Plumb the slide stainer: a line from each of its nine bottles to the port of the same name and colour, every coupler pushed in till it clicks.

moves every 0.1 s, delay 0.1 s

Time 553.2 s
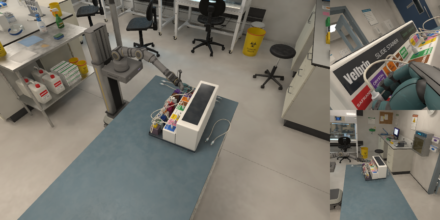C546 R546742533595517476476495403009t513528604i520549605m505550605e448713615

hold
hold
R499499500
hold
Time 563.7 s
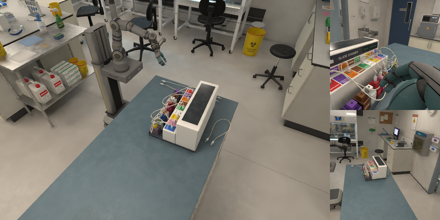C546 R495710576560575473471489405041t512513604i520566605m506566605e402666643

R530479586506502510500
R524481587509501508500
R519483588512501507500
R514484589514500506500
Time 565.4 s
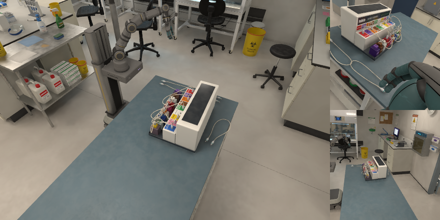C546 R511695652541591502470515406041t512513604i520566605m506566605e426675656

B504467499
B506454499
B507444499
B508436499
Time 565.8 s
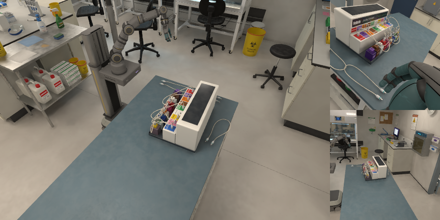C546 R506695638541591502470515406041t512513604i520566605m506566605e422675645

B508432499
B509431499
B508435499
B508441499
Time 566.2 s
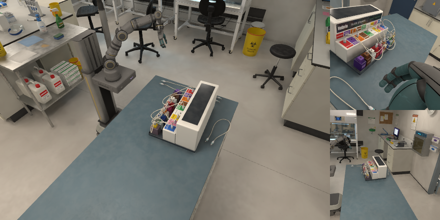C546 R497695616541591502470515406041t512513604i520566605m506566605e412675621

B506450499
B505460500
B503474500
B502488500
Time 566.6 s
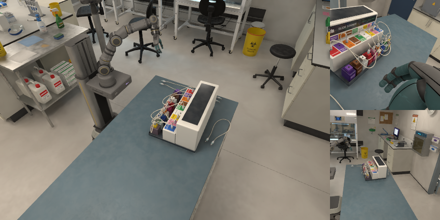C546 R488695595541591502470516406041t512513604i520566605m506566605e404675602

hold
hold
hold
hold
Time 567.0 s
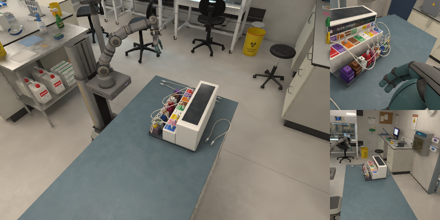C546 R488695594541591502469515406041t512513604i520566605m506566605e403675599

R499510498500500502500
R500523499500500504500
R500545500500500508500
R500563500500500511500
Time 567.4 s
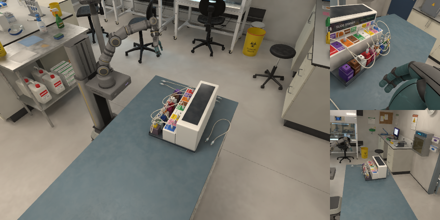C546 R488699594538592502469514406041t512513604i520566605m506566605e403675599

R500579501500500514500
R500587501500500516500
R500591501499500517500
R499592501499500517500
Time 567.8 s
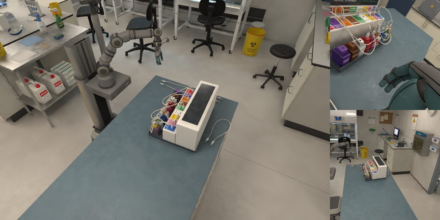C546 R487720595526596501468510406041t512513604i520566605m506566605e406676599

R499589501499500516500e531528509
R499584501500500515500e531532509
R499568501500500512500e526529508
R500551500500500509500e520524505
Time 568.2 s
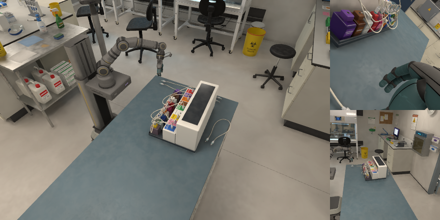C546 R487749595508600500466503406041t512513604i520566605m506566605e415685601

R500529499
hold
hold
R499500499
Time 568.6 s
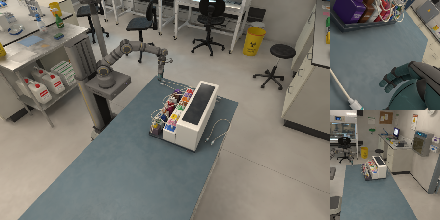C546 R487762595500600500466500406041t512513604i520566605m506566605e420691602

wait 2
R501503499500501500500t500505500i500495500m500495500
R503508500500502500500m500490500
R505517500500503500500t500505500i500495500m500495500e511514496
R506523500500503500500t500504500i500494500m500495500
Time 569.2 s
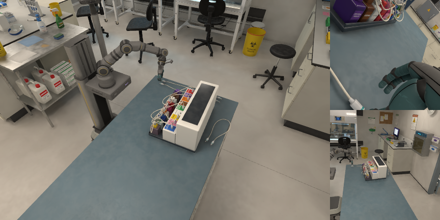C546 R487763595500600500465500406033t512516604i520562606m506561605e421692602

R505525499501503500500t500504500i500495500
R504523499t500504500e511515494
R502521499e509512494
R501519500500501500500t501508498i500495499m500496499
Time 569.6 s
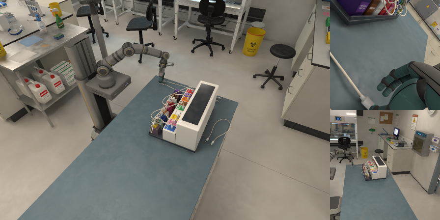C546 R488770596500600500463500407025t513520605i520557606m506557605e425697601

R500515499t500502500i500499500m500499500
R500512500t500499500i500501500
Rm500502501
hold
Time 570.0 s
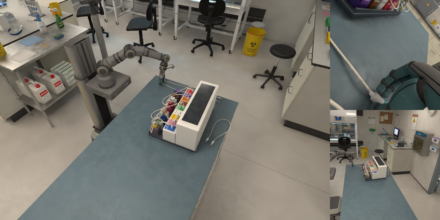C546 R489776596500600500461500408018t513524604i520555605m506555605e427700600

hold
hold
R499501499t500504500i500495500m500495500
hold
Rt500504500i500495500m500495500
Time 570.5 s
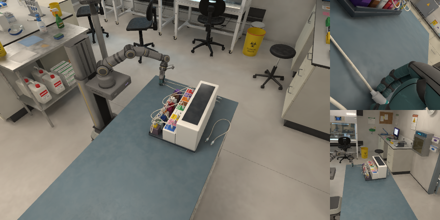C546 R489777596500600500461500408020t513523604i520555605m506555605e427700600

Rt500504500i500494500m500495500
Ri500494500m500495500
Rt500499500i500494500m500499500
Rt500504499i499498499m500498499
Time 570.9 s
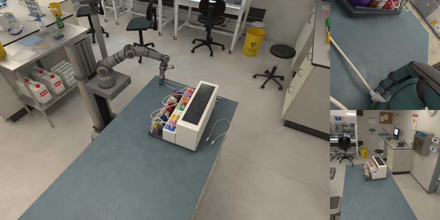C546 R489777595500600500461500408011t513526605i520550606m506550606e427700600

Rt501511497i499496498m499496498
Rt502517494i498494496m499493496
Rt502516494i498492497
Rt501516495i498491497m500492496
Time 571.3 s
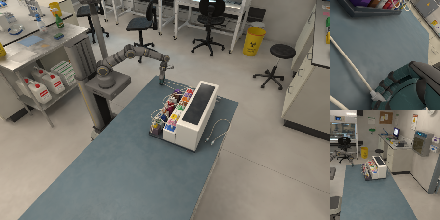C546 R489777596500600500461500408009t513528604i520549605m505549605e427700600

Rt501515495
R499496500i499491497
R499490500
R500478499
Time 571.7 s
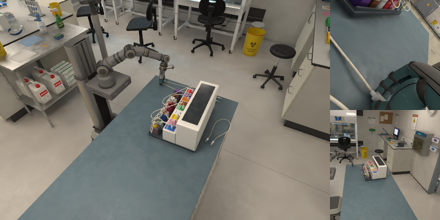C546 R489777596500600500462500408009t513528604i520549605m506549605e427700600

R500467498
R500459495500500499500
R499455490499501497500
R498453480496502494500
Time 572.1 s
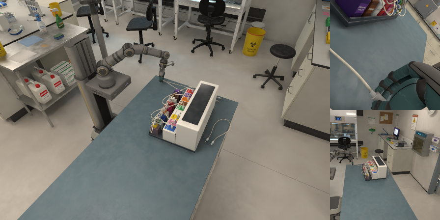C546 R489767595500600500462500408009t513528604i520549605m506549605e425697599

R497451470494503490500
R495451462492503486500
R494450457491502483500
R493449456490502481500
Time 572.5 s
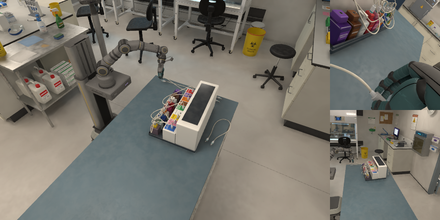C546 R488751586512599494459499409009t513528604i520549605m506549605e419688596

R492448457490501480500
R490446459490499478500
R489445461490498477500
R488444465491497477500
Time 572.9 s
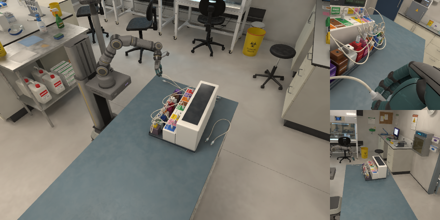C546 R487735572534593483458499409009t513528604i520549605m506549605e406676593

R488443469492496478500
R489444474494497481500
R490444480496498484500
R492445484498499487500
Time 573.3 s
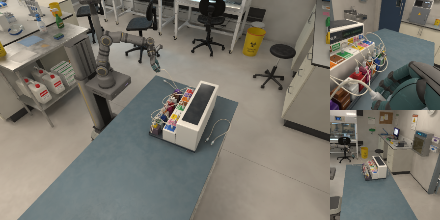C546 R484716563555580478462501408009t513528604i520549605m506549605e390668591

R493445487499500489500
R493445488499500490500
R493445488500501491500
R494446489500501491500
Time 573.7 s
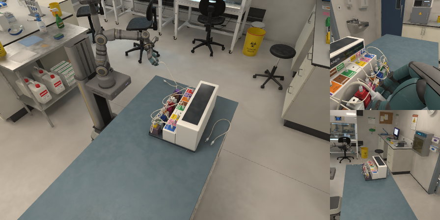C546 R482698559565573477462504407009t513528604i520549605m506549605e382666590

R494446489500501491500
R494446489500501491500
R494446488500501491500
R494445488500501491500
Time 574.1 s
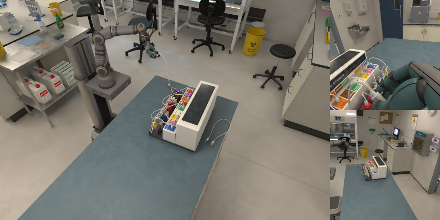C546 R480683556571567476462508408009t513528604i520549605m506549605e378666589

R494445489500501491500
R494446489500501491500
R494446489500501491500
R494446488499501491500
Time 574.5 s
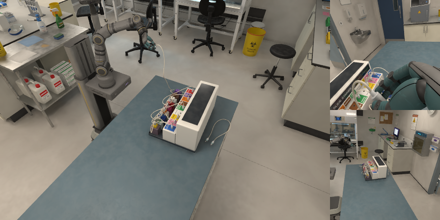C546 R478663552577559476462512408009t513528604i520549605m506549605e378666589

R494446488499500491500
R494448489499500491500
R494451490500500492500
R496460491500501493500
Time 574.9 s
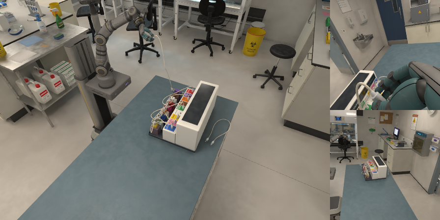C546 R477648549582552475463515408009t513528604i520549605m506549605e382666589

R497471493t502516495m499492497
R499483496500500497500
hold
hold
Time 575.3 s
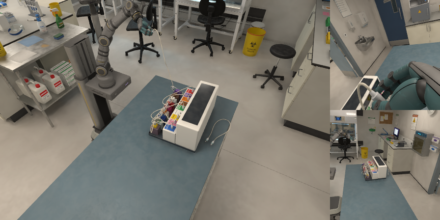C546 R475637547585547475463517409009t513528604i520549605m506549605e389668588

hold
hold
hold
hold
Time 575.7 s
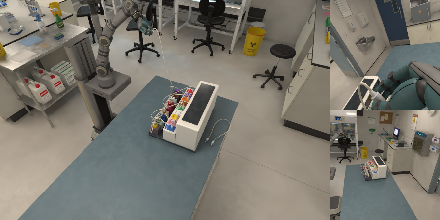C546 R475636547585547475464517408009t513528604i520549605m506549605e389668588

hold
hold
hold
hold
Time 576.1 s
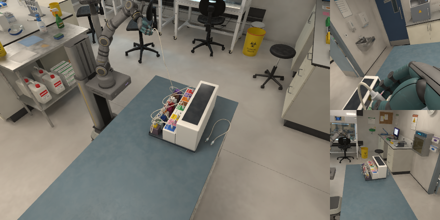C546 R475636547585547475464517408009t513528604i520549605m506549605e389668588

hold
hold
hold
R501500502500499500500
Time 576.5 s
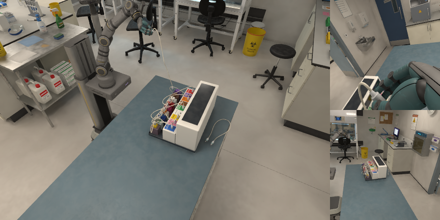C546 R475636547585547475464517408009t513528604i520549605m506549605e389668588

R502499507500498500500
R505499515500496500500
R507499522500494500500
R509500527500493500500
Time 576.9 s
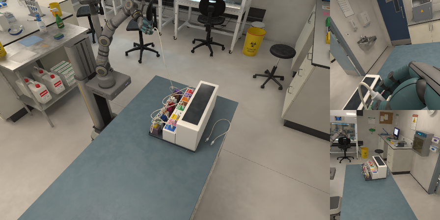C546 R476636549585547476465517408009t513528604i520549605m506549605e389668588

R509500529500492500500
R509500529500491500500
R509500528500492500500
R508500523500493500500
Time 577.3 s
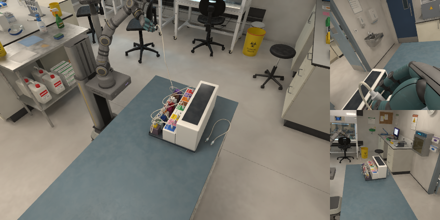C546 R479636560587547485474517405009t513528604i520549605m506549605e389668590

R506500517500495500500
R504500510
hold
hold
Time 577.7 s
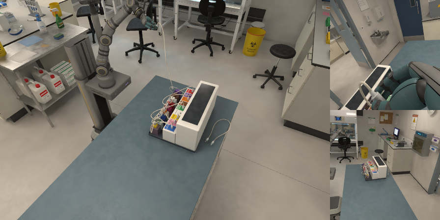C546 R481636565588547489479517404009t513528604i520549605m506549605e389668591

hold
hold
R500507499
R501515501
R502525502
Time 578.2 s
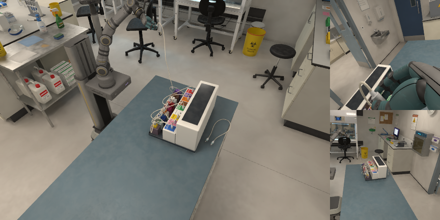C546 R481636566588547489479517404009t513528604i520549605m506549605e389668591

R502531504
R502532504
R501528504
R501518502
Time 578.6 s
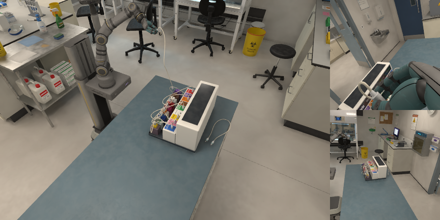C546 R482644567588546489479517404009t513528604i520549605m506549605e381666590

hold
hold
hold
hold
